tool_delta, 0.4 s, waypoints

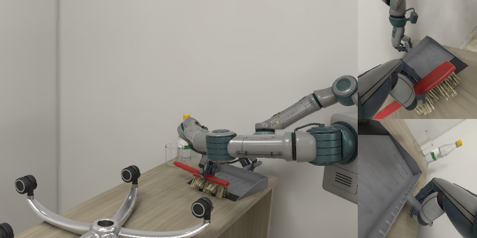R 326 659 1963, 26 93 25, -74 3 67, 17, tips 15 29 122, 21 61 122, 4 61 123, -13 61 119, -28 58 108. L 149 644 1801, 0 100 -2, -70 -1 -71, 30, tips 14 -19 122, 21 -65 123, 4 -65 122, -13 -65 119, -28 -62 108. Camera 706, 1 23 97, 100 -5 0

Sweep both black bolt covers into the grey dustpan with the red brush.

R500500500500500500485t501518494i500492498m500493497r501499500l500500500 L497453496501500500486t502477494i499512497m501509496r500502500l500500500
